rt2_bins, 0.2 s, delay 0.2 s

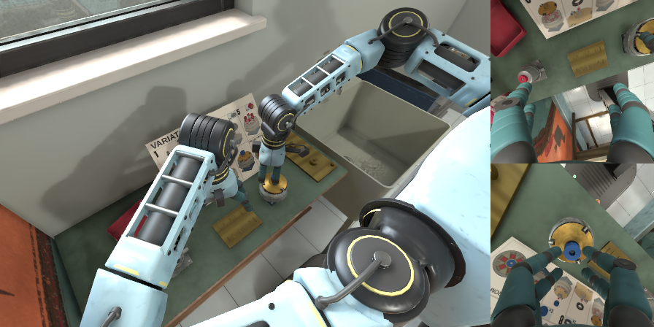R 394 77 108, -2 1 -100, -69 73 2, 29, tips 18 -23 131, 19 23 131, -19 22 131, -19 -23 131. L 344 277 196, 0 0 -100, -30 -95 0, 112, tips 19 67 131, 19 -66 131, -19 -66 131, -19 66 131. Base. Camera 99 391 684, 50 -38 -78, -59 -80 1

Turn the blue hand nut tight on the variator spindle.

0 122 128 129 129 127 215 188 128 128 128 128 128 128 128 128 128 128 128 128 128 128 128 128 128 128 0 128 128 128 128 128 128 128 128 128 128 128 128 128 128 128
